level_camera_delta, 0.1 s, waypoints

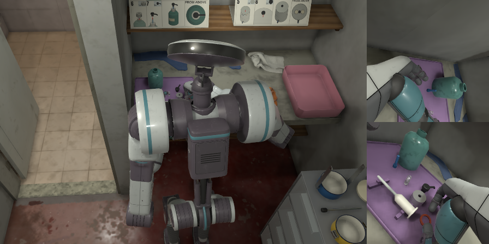R 95 1467 1285, -2 100 6, -37 -6 93, 16, tips 24 33 133, 26 84 135, 8 54 93. L -93 1375 1219, 46 18 87, 76 -58 -28, 108, tips 21 6 153, 30 -122 155, 6 -122 154. Base. Camera 1480, 3 80 60, 100 -4 0

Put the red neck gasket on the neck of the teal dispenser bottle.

R500508500499500500493t500505500i500495500m500499499 L500500499500501499499t500500500i500500500m500500500 B500500500
